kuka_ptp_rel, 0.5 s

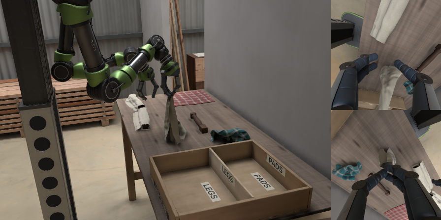R joints -38 7 109 -39 -100 -120, 462 -10 257, 0 0 -100, -82 57 0, 0, tips 0 -5 146, 12 5 147, -12 3 146. L joints -8 -21 126 -12 -66 -154, 391 186 193, 3 -9 -100, 96 26 0, 36, tips 0 27 146, 12 -26 147, -12 -26 146. Torso joints 835. Base. Camera 103 -1332 685, 23 91 -35, 97 -26 -4

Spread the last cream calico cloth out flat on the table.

R: PTP_REL {A1 1.97, A2 -8.67, A3 2.18, A4 0.84, A5 5.75, A6 3.20}
R: GRIP(0.1)
